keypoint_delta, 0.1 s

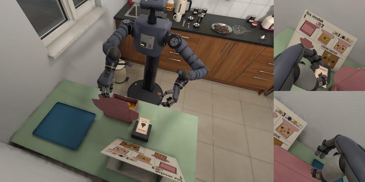R -150 618 432, -8 97 -25, -30 -26 -92, 30, tips 15 25 124, 24 69 125, 6 69 126, -10 40 66, -21 39 59. L 169 703 438, -86 48 -16, -21 -5 98, 22, tips 15 -29 123, 23 -65 124, 6 -66 124, -10 -40 65, -21 -39 59. Base. Camera 970, 1 81 59, 100 -2 0

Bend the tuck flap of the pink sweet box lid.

R499500500501501504499499496t500500500i500500500m500500500l500500500 L442512464509518525504516508t500505501i500496501m500496501r500500502l501500501 B500500500
